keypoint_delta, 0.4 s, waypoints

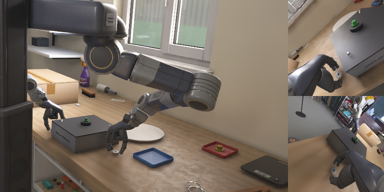R -65 498 1153, -1 100 0, -87 -1 49, 37, tips 15 22 124, 24 74 125, 6 74 125, -10 40 66, -22 39 59. L -365 498 1343, 0 100 0, -75 0 -66, 35, tips 15 -23 124, 23 -73 125, 7 -73 125, -10 -40 65, -21 -39 59. Base. Camera 523, 2 23 97, 100 -9 0

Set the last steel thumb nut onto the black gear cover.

R500509500491500506510500495t500504499i500497500m500497500r500500499l501500501 L500510500496500497503500503t500502501i501500500m500499500r500500501l500500500 B500500500
